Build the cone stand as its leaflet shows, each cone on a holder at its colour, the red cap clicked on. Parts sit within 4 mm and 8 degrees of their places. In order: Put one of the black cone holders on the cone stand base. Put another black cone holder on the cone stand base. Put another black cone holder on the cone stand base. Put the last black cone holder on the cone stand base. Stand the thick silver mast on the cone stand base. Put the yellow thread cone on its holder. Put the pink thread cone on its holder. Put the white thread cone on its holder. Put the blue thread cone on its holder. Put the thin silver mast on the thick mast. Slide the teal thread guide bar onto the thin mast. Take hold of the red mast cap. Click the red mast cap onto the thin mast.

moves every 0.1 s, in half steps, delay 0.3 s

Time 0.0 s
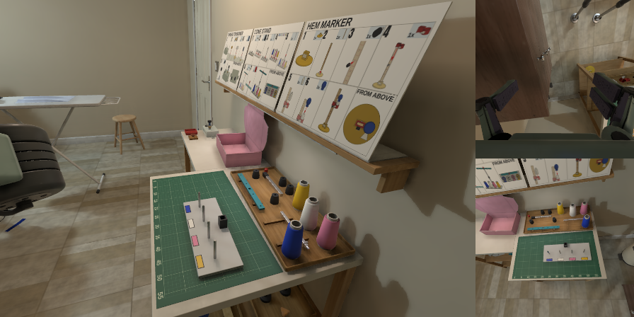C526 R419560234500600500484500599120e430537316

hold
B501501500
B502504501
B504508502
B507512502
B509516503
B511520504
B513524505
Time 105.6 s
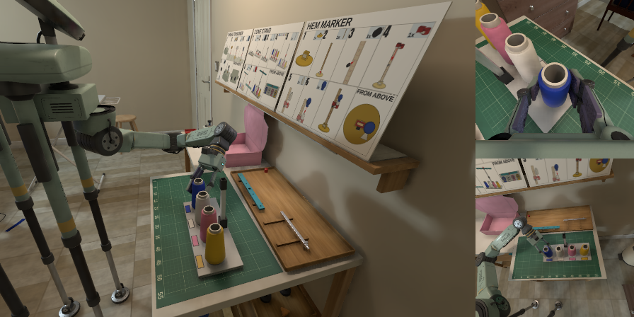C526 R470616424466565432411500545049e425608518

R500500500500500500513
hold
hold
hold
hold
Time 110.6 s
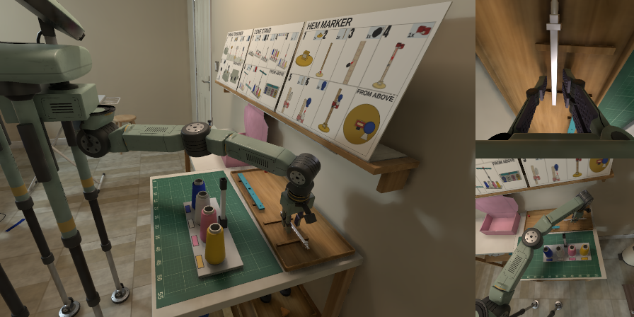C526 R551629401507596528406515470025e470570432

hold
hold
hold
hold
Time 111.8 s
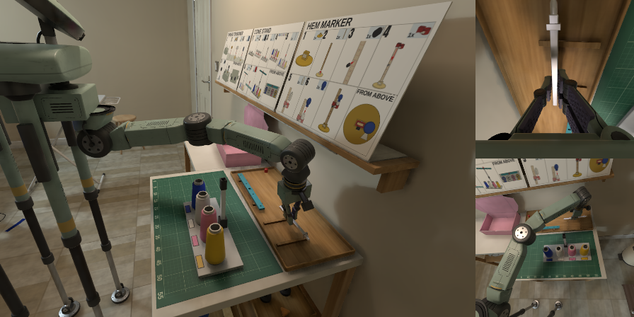C526 R548619400513597519406518471009e470564442

R435412501444512488500
R434410507441510493500
R435412511439508497500
R432412514438506498500
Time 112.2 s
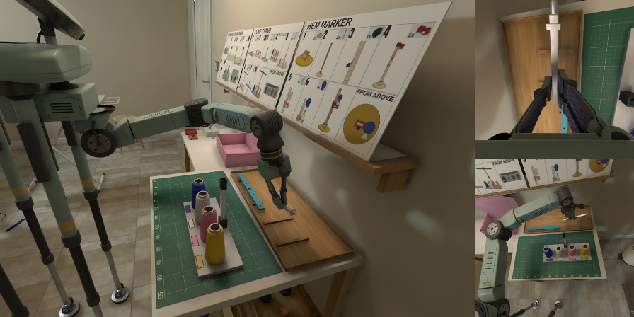C526 R536603399527595485407523472009e464558474

R430414513439504497500
R427416513438502496500
R421424513439504494500
R414432511438504493500
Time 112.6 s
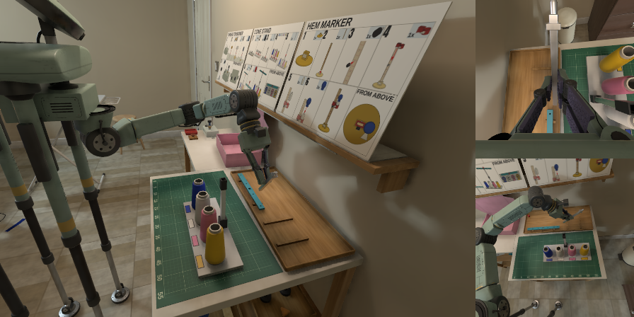C526 R522585402529579447406513469009e453566498

R412450508442504492500
R413472504447504491500e434632525
R431490499459502493500
R455498497473502497500
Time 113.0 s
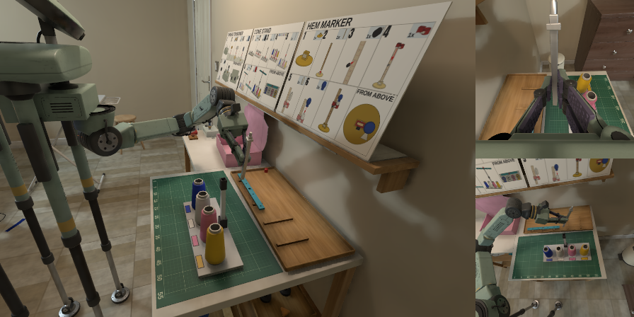C526 R505570404532549419406504466009e440583513

R477502498487502498500
R492502499494502500500
R497500500
hold
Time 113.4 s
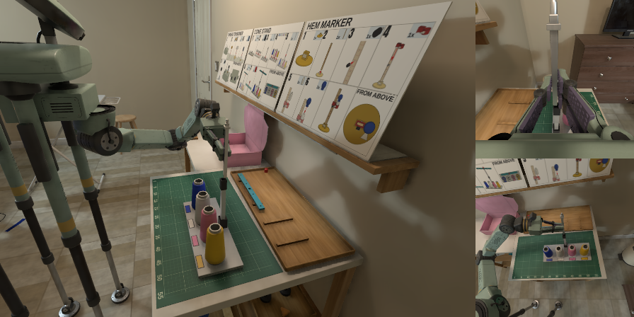C526 R493568404532526409406500467009e429604517

hold
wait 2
R497498500500490497500
R497498500499482496500
R496498501500484497500
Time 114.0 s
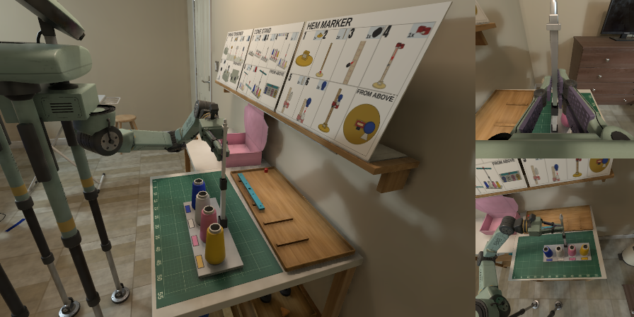C526 R492568404532525408406500467009e428607517

hold
hold
hold
R500498500499498498500
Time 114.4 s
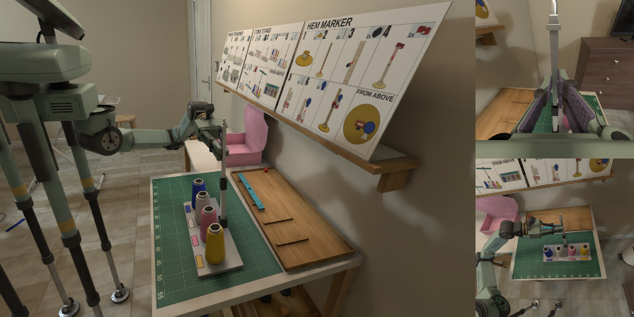C526 R492567404541524412409502458009e425605519

hold
R500500500500500500500
hold
hold
hold
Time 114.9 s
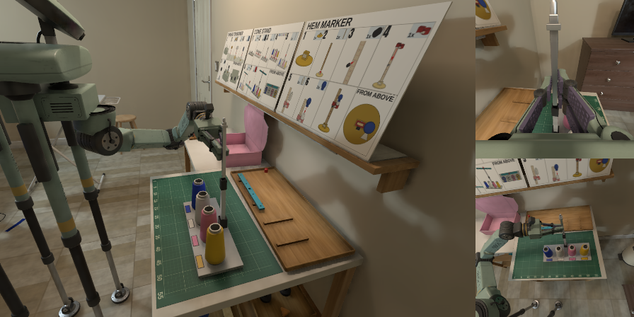C526 R492567404542523412410502457009e425605520

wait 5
R499508498500498500500
R499514498
R498516501
R498516501
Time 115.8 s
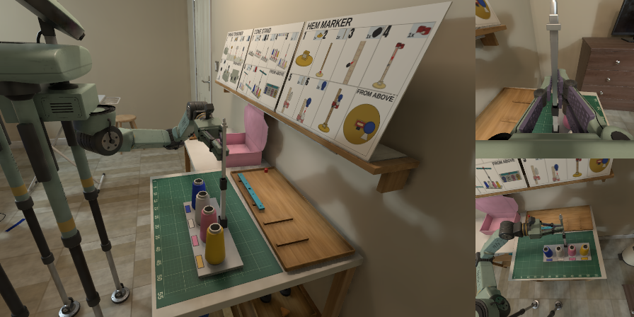C526 R492567404542524412409502458009e425605520

R500512500
hold
hold
hold
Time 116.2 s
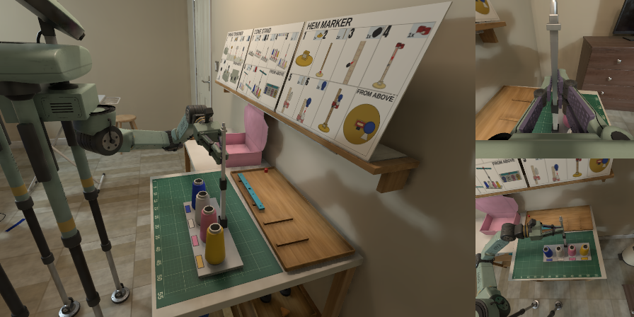C526 R491571404542524412410502457009e423607520

hold
R500514500
R500528500
R500530500
R500522500
hold
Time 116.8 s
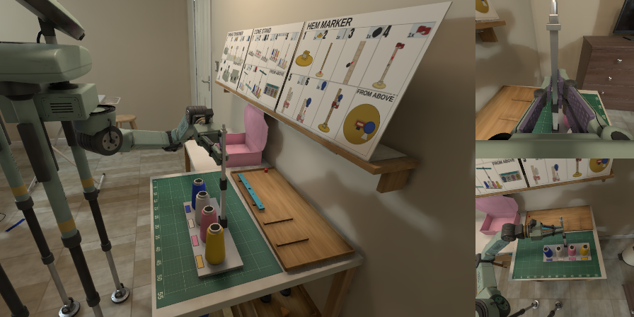C526 R492572404542524413410502457009e423608519

R500504500
hold
hold
R500500500500500500516
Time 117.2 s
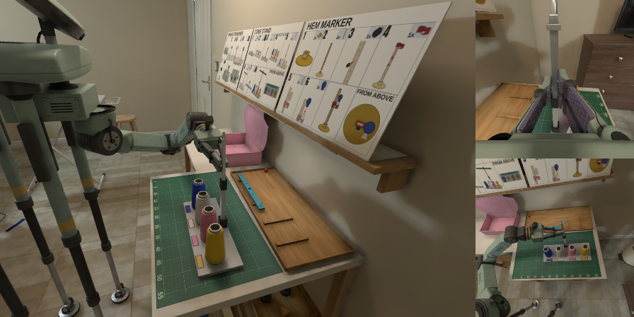C526 R492577404542524412410502457009e421612519

hold
hold
hold
hold
hold
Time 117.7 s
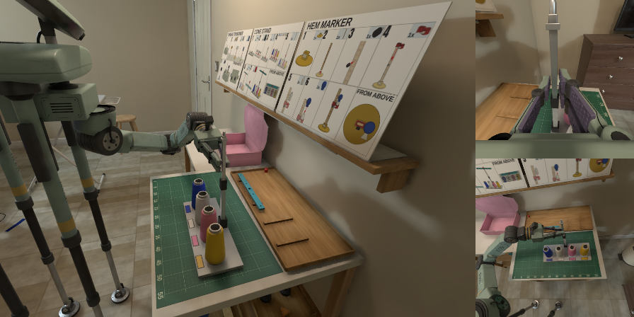C526 R492577404542524412410502457019e421612519

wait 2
R494496518
R488492535
R487494543503500500500
R496502541508500503510
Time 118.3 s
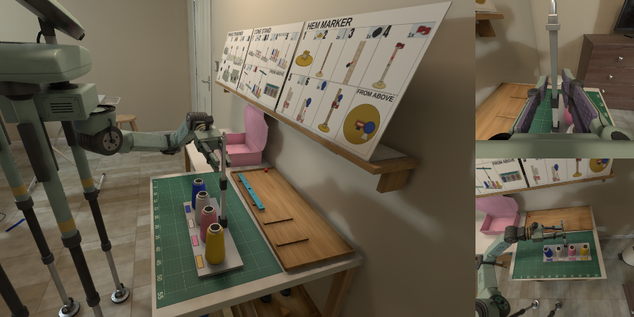C526 R491577404542524412410502457025e421612519

R514518549522504510500
R527538561534506518500
R536552572542506521500
R541560578547506523500
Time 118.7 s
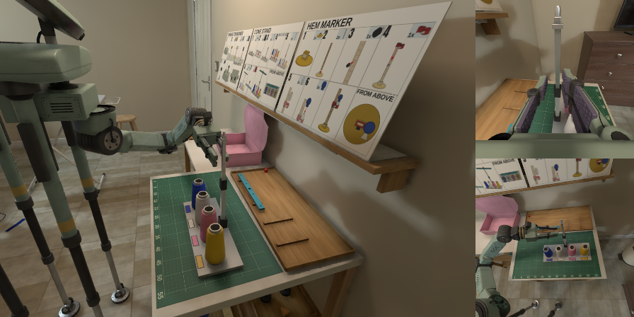C526 R490576413542528414410502457028e416612522

R544564581547506523500
R544566578541502520500
R544570578537500518500
R544572578534500515500
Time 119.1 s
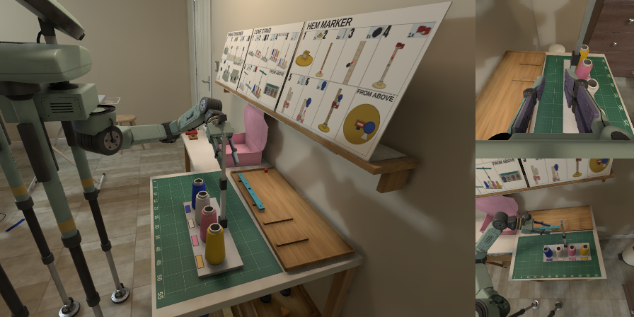C526 R498587428531558425407501462035e418598525

R544574575535502512500
R544574573533504511500
R542572567533506511500
R537564558529506509500
